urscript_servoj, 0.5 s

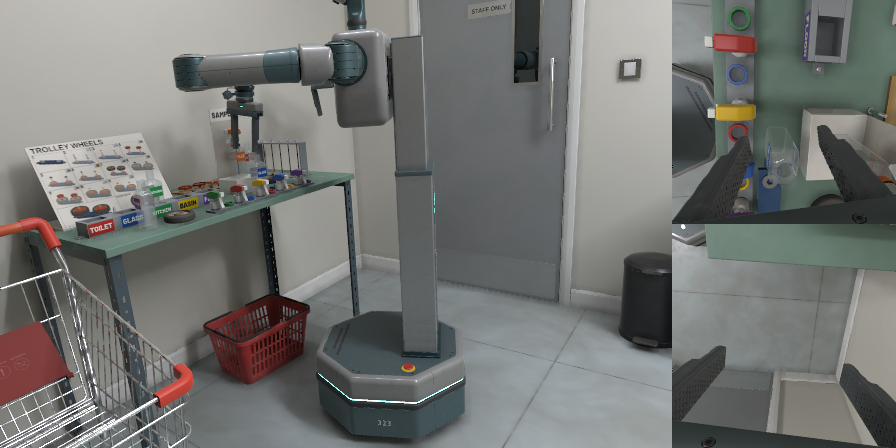R joints 84 103 -73 128 -88 108 -35, 298 -595 1102, -10 -17 -98, 86 -50 0, 126. L joints 90 19 -91 119 -99 87 -4, 500 -9 1029, 14 -6 -99, 96 -25 15, 74. Torso joints 772. Base. Camera -223 1755 1222, 21 -94 -26, -98 -20 -8
servoj([1.4676, 1.7954, -1.2665, 2.2313, -1.5427, 1.8784, -0.6175]) # right
rq_move(3) # right
servoj([1.5780, 0.3304, -1.5842, 2.0743, -1.7256, 1.5186, -0.0766]) # left
rq_move(108) # left
set_torso([0.772])
set_base([0.000, 0.000, 0.0000])

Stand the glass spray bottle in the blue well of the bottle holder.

servoj([1.4689, 1.7949, -1.2644, 2.2351, -1.5397, 1.8804, -0.6131]) # right
servoj([1.5725, 0.1354, -1.5844, 1.8599, -1.5811, 1.5588, -0.3643]) # left
set_base([0.000, 0.000, 0.0002])
